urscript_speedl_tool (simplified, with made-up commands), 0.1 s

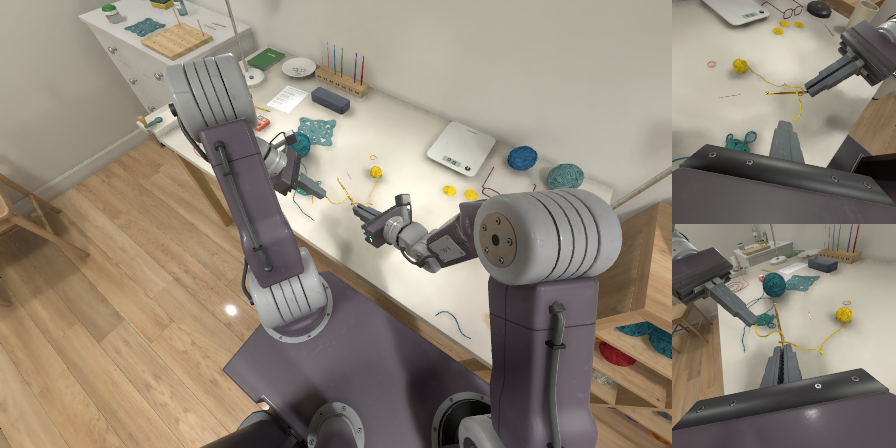R 64 604 406, -48 52 71, 83 0 56, 4. L -43 593 455, 68 74 -3, -3 -1 -100, 0. Camera 1417, 0 86 52, 100 0 0

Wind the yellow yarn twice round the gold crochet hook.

right: speedl(in_tool([-0.001, 0.003, 0.001, 0.00, 0.00, 0.00]), a=5)
right: rq_move(251)
left: speedl(in_tool([0.045, -0.189, 0.060, 0.00, 0.00, 0.00]), a=5)
left: rq_move(255)
